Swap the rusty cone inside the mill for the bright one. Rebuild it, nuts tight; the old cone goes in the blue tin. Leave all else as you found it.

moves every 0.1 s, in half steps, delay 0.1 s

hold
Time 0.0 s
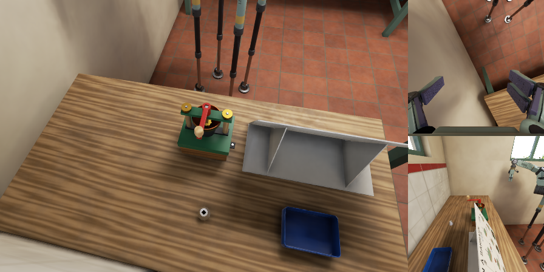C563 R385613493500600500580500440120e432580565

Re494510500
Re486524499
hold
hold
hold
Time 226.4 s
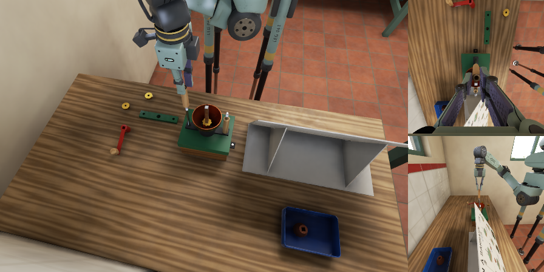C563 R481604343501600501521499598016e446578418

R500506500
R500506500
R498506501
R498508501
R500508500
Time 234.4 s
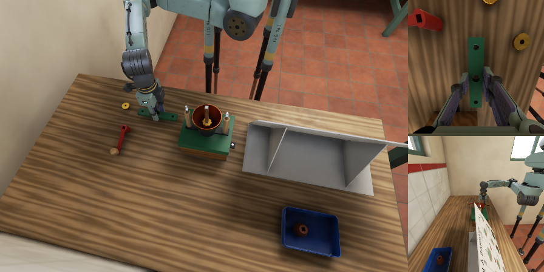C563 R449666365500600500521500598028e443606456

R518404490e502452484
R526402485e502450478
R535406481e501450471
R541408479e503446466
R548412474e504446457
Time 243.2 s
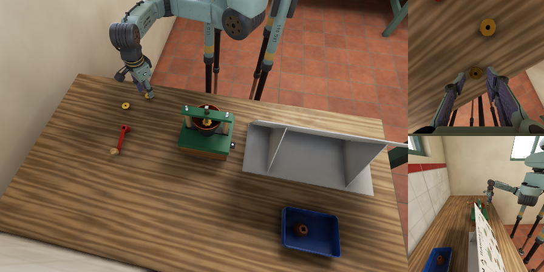C563 R437667391500600500432500573044e455633475

R502524499e506530498
R500526500499500498500e507532495
R500522500e507530495
R500514500
R501506502
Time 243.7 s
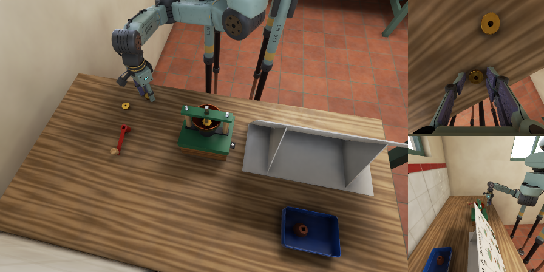C563 R437673391501600499432501573044e456641474

hold
R500500500
R500500500500500500475
hold
R500500500
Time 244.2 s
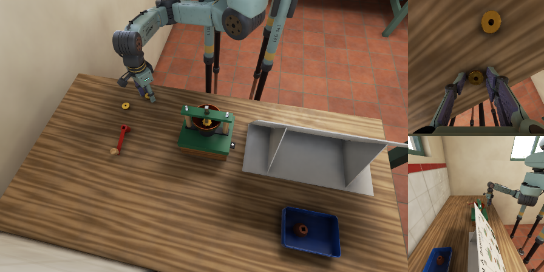C563 R437674391501600500432501573039e456641474

hold
hold
hold
hold
hold
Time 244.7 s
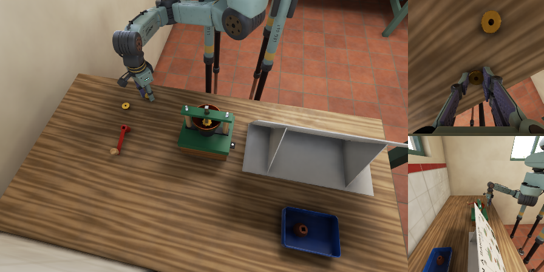C563 R437674391501600500432501573028e456641474

hold
R500494500
R500490500
R500488500e496484500
R500490500e495474504
R500494500
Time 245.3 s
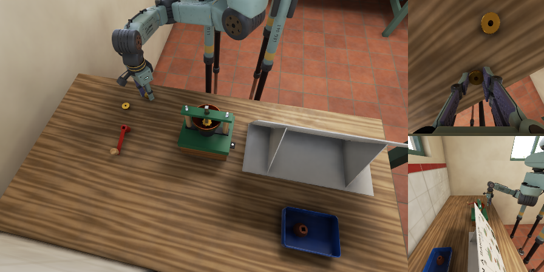C563 R437671391500600500432500573028e456637475

R500498500500500500500
hold
hold
R505488496500494500500e494474502
R511472491500486500500e489442505
R527452482500478500500e484408498
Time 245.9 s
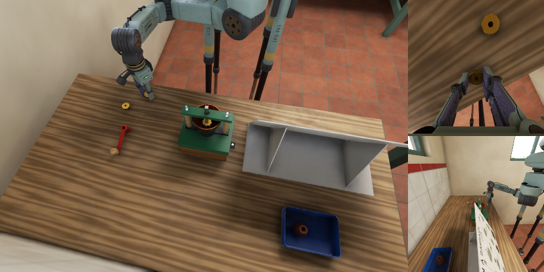C563 R437669390500600500429500571028e454631475

R542438470500472500500e482380492
R553432461500470500500e484376483
R561430455499470498500e483404464
R565430453499470498500e479442455
R567434453499470498500e476462447
